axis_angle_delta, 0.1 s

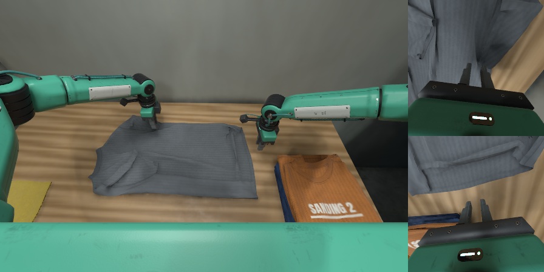R 538 -236 870, -7 -1 -100, 100 1 -7, 22. L 657 231 865, -8 0 -100, 100 1 -8, 23. Base. Head 0 54. Camera 129 0 1510, 58 0 -82, 0 -100 0

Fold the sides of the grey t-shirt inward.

right position: 0.7 0.3 0.1; rotation: 0.12 -0.99 0.00 0.2
left position: 0.4 0.4 0.1; rotation: 0.10 -1.00 0.02 0.2
base: 0.0 0.0 0.0
